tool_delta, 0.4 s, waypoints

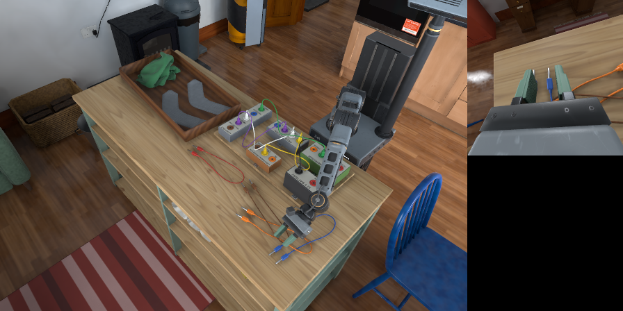R 189 1092 577, -70 50 -51, -59 0 80, 34. Base. Camera 1171, 1 74 67, 100 -1 0

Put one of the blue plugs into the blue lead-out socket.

R451500527499499502500 B500500500
